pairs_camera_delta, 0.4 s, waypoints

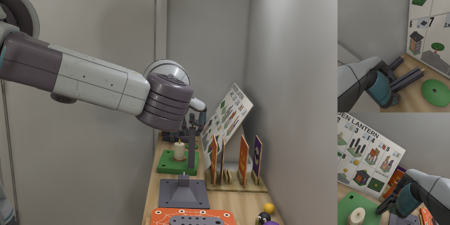R 91 72 1290, 1 96 29, 99 4 -15, 10, tips 21 36 153, 25 75 154, 9 56 79. L 24 118 1673, -2 96 27, -21 26 -94, 43, tips 22 -26 153, 30 -89 155, 6 -89 154. Base. Camera 1414, 2 -96 -27

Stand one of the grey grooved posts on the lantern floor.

R: position x=+1 y=+15 z=+4 rotation rx=-0.3 ry=+0.6 rz=+0.5 grip=-10 thumb thumb_x=+2 thumb_y=+22 thumb_z=-7 index index_x=+3 index_y=-21 index_z=-7 middle middle_x=+0 middle_y=+0 middle_z=+0 | L: position x=+2 y=+0 z=+1 grip=+1 thumb thumb_x=+0 thumb_y=+1 thumb_z=+0 | base forward=+0 left=+0 turn_left=+0.0
